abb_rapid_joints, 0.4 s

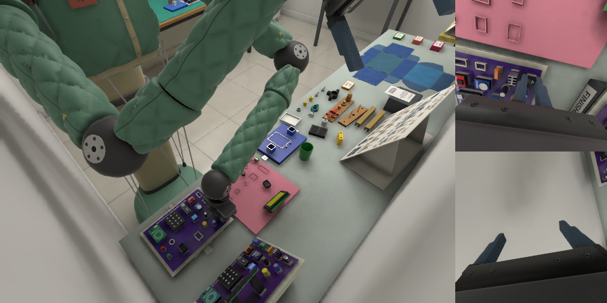R joints 67 -4 -49 93 -4 -117 -41, 863 150 1493, 78 -27 -57, -58 4 -81, 110. L joints 52 27 -93 97 53 -75 -9, 623 8 822, 0 0 -100, 100 9 0, 16. Torso joints 945. Camera 982 -190 1649, -53 37 -76, 63 78 -6
T_ROB_R: MoveAbsJ [67.1,-4.4,-48.7,93.3,-4.0,-116.6,-40.9], vmax, fine, tool0;
T_ROB_R: g_MoveTo 110.0;
T_ROB_L: MoveAbsJ [52.3,27.3,-93.3,96.5,52.6,-74.9,-9.2], vmax, fine, tool0;
T_ROB_L: g_MoveTo 15.9;
Set_torso [944.8];

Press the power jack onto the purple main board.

T_ROB_R: MoveAbsJ [67.0,-4.4,-48.7,93.2,-4.0,-116.5,-40.8], vmax, fine, tool0;
T_ROB_L: MoveAbsJ [52.3,27.3,-93.2,96.5,52.7,-74.9,-9.3], vmax, fine, tool0;
T_ROB_L: g_MoveTo 30.9;
